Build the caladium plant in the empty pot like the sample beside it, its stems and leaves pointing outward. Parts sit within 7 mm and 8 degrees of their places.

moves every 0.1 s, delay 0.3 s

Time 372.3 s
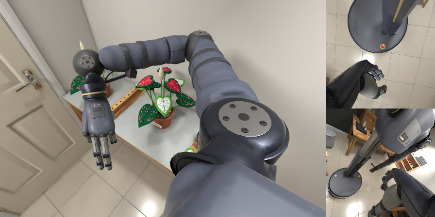C548 R463603304493599490531493405077t515487623i520535572m504623622r486619617l481534562e527560359 L489762142522560423509420441021t515471624i521436625m504435625r488435622l472433609e469635171 E444549

hold
hold
hold
R509501505498500499500
R518505514495500498500
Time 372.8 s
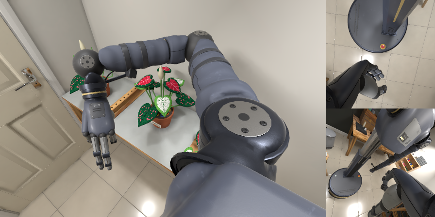C549 R463604303493599490531493405077t515487623i520535572m504623622r486619617l481534562e528560358 L490762142522559423509420441021t515471624i521436625m504435625r488435622l472433609e471635170 E444549

R528512523493500498500
R537518530491499497500
R543521533490499497500
R543521533491500497500
R542521533493500497500
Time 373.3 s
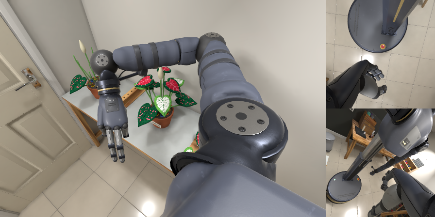C549 R473607310496598482531484406077t515487623i520535572m504623622r486619617l481534562e537561358 L490762142522559423509420441021t515471624i521436625m504435625r488435622l472433609e471635170 E444549

R542521534494499497500
R542520535495499497500
R543520536497499498500
R543521535498500498500
R543521535
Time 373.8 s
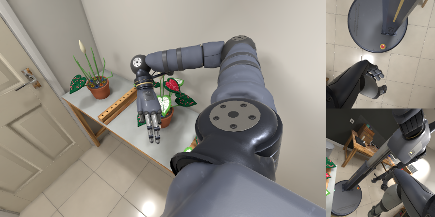C548 R496618329501594467531469410077t515487623i520535572m504623622r486619617l481534562e557561354 L489762142522559423509420441021t515471624i521436625m504435625r488435622l472433609e470635170 E444549

R542520535501499498500
R541520534504497497500
R540521533507496495500
R540521533510496494500
R540522533512495493500
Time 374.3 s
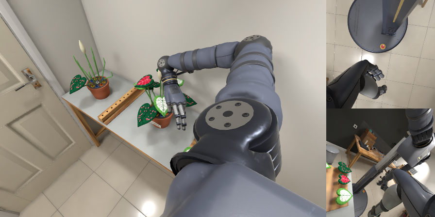C549 R520629348504594465530466411077t515487623i520535572m504623622r486619617l481534562e565559350 L489762142522559423509420441021t515471624i521436625m504435625r488435622l472433609e470635170 E444549

R540523532514494493500
R539524531515494493500
R539525531517494492500
R538527530518493492500
R537529530519492493500
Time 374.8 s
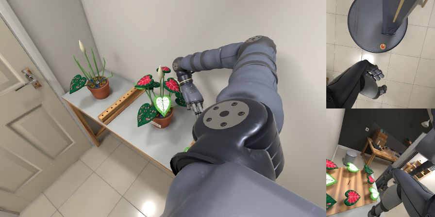C549 R542642367517597485535480409077t515487623i520535572m504623622r486619617l481534562e567559349 L489762142522559423509420441021t515471624i521436625m504435625r488435622l472433609e470635170 E444549

R537531529520492493500
R536533527520493494500
R533535525517494496500e494507503
R529536522514495497500
R518533516509497499500
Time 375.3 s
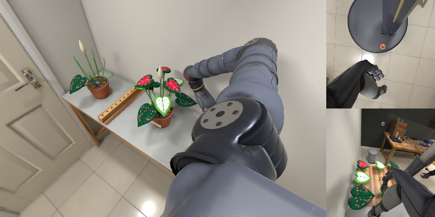C549 R562655383529594516544502410077t515487623i520535572m504623622r486619617l481534562e568560348 L489762142522559423509420441021t515471624i521436625m504435625r488435622l472433609e470635170 E444549

R508530507504499500500
R501524502
R499518500
R499510499
hold
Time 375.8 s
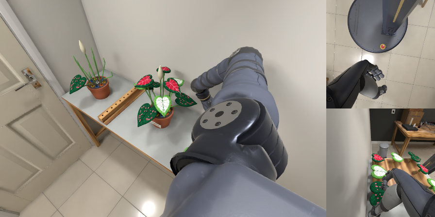C549 R576674393531587537551518416077t515487623i520535572m504623622r486619617l481534562e563567350 L489762142522559423509420441021t515471624i521436625m504435625r488435622l472433609e470635170 E444549

hold
R500500500
R499501500
R499506500500499500500
R499511499499497500500
R499514499499496499500
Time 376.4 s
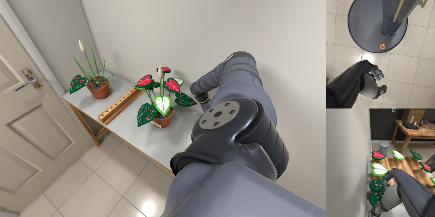C549 R576678393531587538551518416077t515487623i520535572m504623622r486619617l481534562e560571350 L489762142522559423509420441021t515471624i521436625m504435625r488435622l472433609e470635170 E444549

R499515499499497499500
R500514500499498499500
R500512500
R500510501500499500500
R502509502
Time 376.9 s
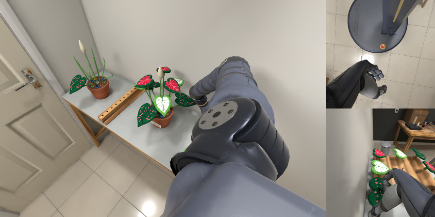C549 R575684393530588538555517418077t515487623i520535572m504623622r486619617l481534562e557576350 L489762142522559423509420441021t515471624i521436625m504435625r488435622l472433609e470635170 E444549

R501507502
R501505502
hold
hold
hold
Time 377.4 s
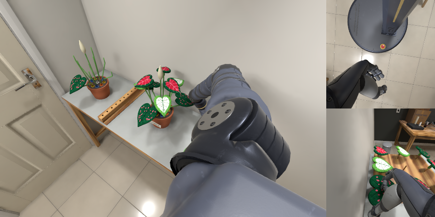C549 R576689394530588538556516419077t515487623i520535572m504623622r486619617l481534562e553582350 L489762142522559423509420441021t515471624i521436625m504435625r488435622l472433609e470635170 E444549

R500500500
Rt498502500m500495502r501496502
Rt497503501
Rt498504501r501496502
Rt499504501m500495502r500496502
Rt499500500r500496502
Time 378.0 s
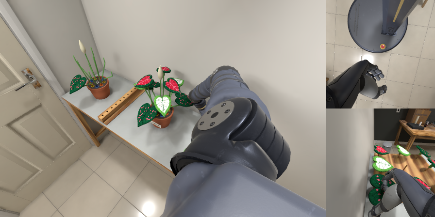C549 R576690394530588538556516419076t515488623i520535572m504622622r486619617l481534562e552583349 L489762142522559423509420441021t515471624i521436625m504435625r488435622l472433609e470635170 E444549

Rt500501500m500495502r500496502
Rt500501500m500495501r500496502
Rt500501500m500495501r501496502
Rt500502500m500495501r501496501
Rt500503500m499495501
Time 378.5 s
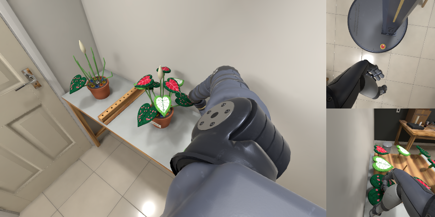C549 R576690394530588538556516419068t513492624i520535572m504614625r486612620l481534562e552583349 L489762142522559423509420441021t515471624i521436625m504435625r488435622l472433609e470635170 E444549

hold
Rt501505501
Rt501506501
Rt501506501
Rt501506501r500498501
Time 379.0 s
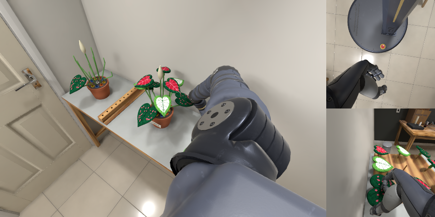C548 R576690394530588538556516419062t513496624i520535572m503610626r487609621l481534562e552583350 L489762142522559423509420441021t515471624i521436625m504435625r488435622l472433609e470635171 E444549

Rt500506501
R500500500
Rt499506500m501496501
hold
Rt498506500
hold
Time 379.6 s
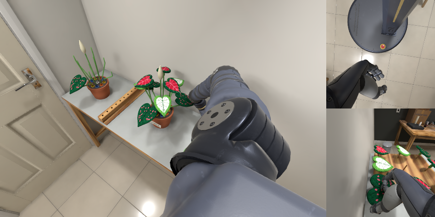C548 R576690394530588538556516419060t514498625i520535572m503611626r487610621l481534562e552583350 L489762142522559423509420441021t515471624i521436625m504435625r488435622l472433609e470635171 E444549

hold
R500494500
R500489500
R500486500
R500484500
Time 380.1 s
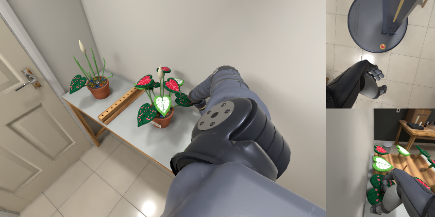C549 R576690394530588538556516419059t513499624i520535572m503611626r487610621l481534562e552583349 L489762142522559423509420441021t515471624i521436625m504435625r488435622l472433609e470635170 E444549

R500478500
R500472499
R496465496
R490459492499502500500
R480457486499506499500
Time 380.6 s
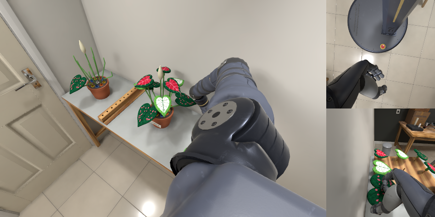C549 R576683394530588538556516419059t513499624i520535572m504611626r487610621l481534562e558575350 L489762142522559423509420441021t515471624i521436625m504435625r488435622l472433609e470635170 E444549

R471459480499511499500
R465461477499515498500
R463462476498518498500
R462464476498519499500
R461465476498519499500
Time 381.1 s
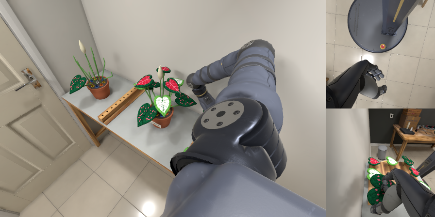C548 R568660388534588534549515414059t513499624i520535572m504611626r487610621l481534562e568561348 L489762142522559423509420441021t515471624i521436625m504435625r488435622l472433609e470635171 E444549

R461465475497520499500
R460465476497520499500
R460466477498521499500
R460467477498521500500
R460467478498522500500
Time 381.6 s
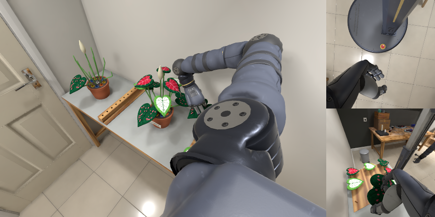C549 R548640374545588518517511402059t513499624i520535572m504611626r487610621l481534562e570557348 L489762142522559423509420441021t515471624i521436625m504435625r488435622l472433609e470635170 E444549

R459466479499522500500
R459466480500522500500
R458466480500523501500
R458467481500523501500
R458467482501523501500
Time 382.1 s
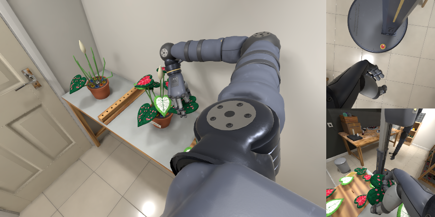C549 R526621361548588497478509403059t513499624i520535572m504611626r487610621l481534562e568556349 L489762142522559423509420441021t515471624i521436625m504435625r488435622l472433609e470635170 E444549

R457467484501523500500
R457468485502523500500
R456469485503523500500e491495504
R455469486503524500500 Le499500499
R453469488503523499500
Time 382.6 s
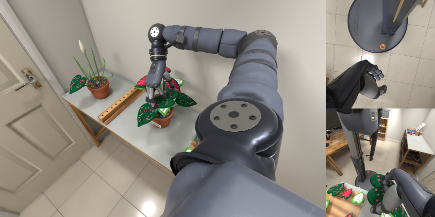C549 R503603351542588479440510421059t513499624i520535572m504611626r487610621l481534562e566556350 L489762142522559423509420441021t515471624i521436625m504435625r488435622l472433609e470635170 E444549

R452472489504522498500
R450476491504522498500
R449481492504520498500
R451495493503514497500
R457509495503507498500e464498508
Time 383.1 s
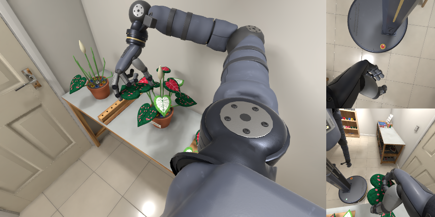C549 R478586343532590469413515453059t513499624i520535572m504611626r487610621l481534562e557554354 L489762142522559423509420441021t515471624i521436625m504435625r488435622l472433609e470635170 E444549

R473517498
R489517500501501500500
R499512500
R502504500500500500500
hold
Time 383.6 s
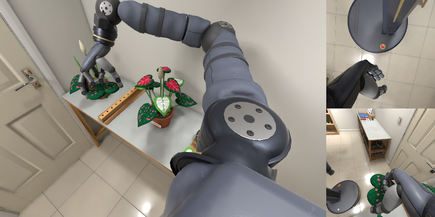C549 R455585340529590468406521474059t513499624i520535572m504611626r487610621l481534562e541553358 L490762142522559423509420441021t515471624i521436625m504435625r488435622l472433609e471635170 E444549

hold
hold
hold
B503500500
B512500500
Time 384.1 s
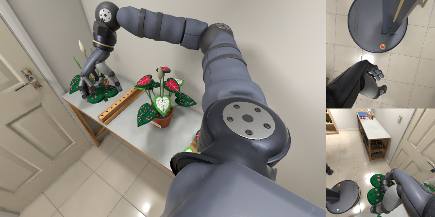C549 R454588340529590468406521474059t513499624i520535572m504611626r487610621l481534562e540554358 L489762142522559423509420441021t515471624i521436625m504435625r488435622l472433609e470635170 E444549

B526500499
B538500498
B549500497
B556500497
B561500496
